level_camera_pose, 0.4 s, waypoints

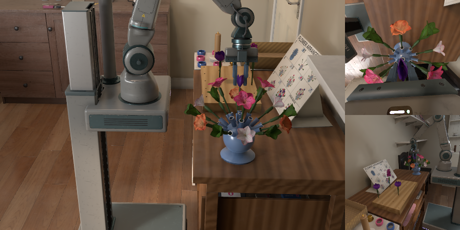R 239 631 1509, -1 97 -23, 100 0 -3, 24. Base. Camera 889, 0 45 89, 100 0 0
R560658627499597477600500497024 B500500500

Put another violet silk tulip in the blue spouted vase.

R560659627499597477600500497071
